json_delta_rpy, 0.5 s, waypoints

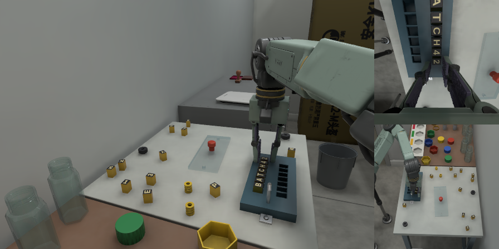R 520 64 40, 0 0 -100, 96 29 0, 26. Base. Camera 319 585 332, 62 -70 -36, -76 -65 -5

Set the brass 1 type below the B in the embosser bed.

{"arm": {"position": {"x": 1.4, "y": 2.4, "z": 21.5}, "rotation": {"roll": 0.0, "pitch": -0.1, "yaw": -2.0}}, "base": {"forward": -0.2, "left": 0.2, "turn_left": 0.0}}
